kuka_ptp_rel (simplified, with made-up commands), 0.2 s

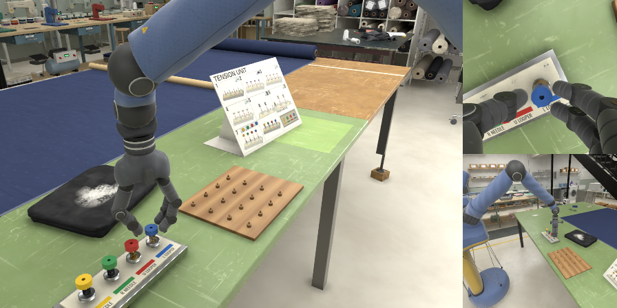R joints -40 142 9 98 -43 31 -93, 758 -552 936, -1 -1 -100, -66 -75 1, 30, tips 0 -27 177, 15 25 178, -15 25 178. Torso joints 615. Base. Camera 358 16 1422, 31 -85 -43, -94 -35 0

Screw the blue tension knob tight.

PTP_REL {A1 0.71, A2 2.37, A3 -3.72, A4 0.31, A5 5.08, A6 1.48, A7 -20.02}
GRIP(29.2)
